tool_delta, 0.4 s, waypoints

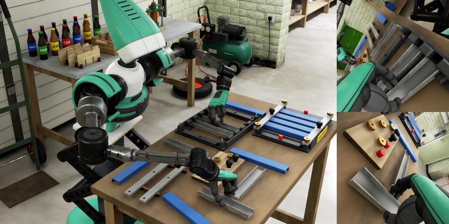R 184 916 1156, 23 96 -18, 62 0 79, 30, tips 15 24 124, 23 70 125, 6 70 125, -10 41 58, -21 41 52. L 220 904 1688, 22 96 -18, 63 0 78, 24, tips 14 -28 123, 23 -68 125, 6 -66 124, -10 -41 60, -22 -40 54. Base. Camera 940, 0 45 89, 100 0 0

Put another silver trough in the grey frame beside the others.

R487502428500500500485t503528490i498485496m499486495r500501499l500500500 L498501493500500500518t502512502i500495500m501492501r500501506l501502504 B500500500
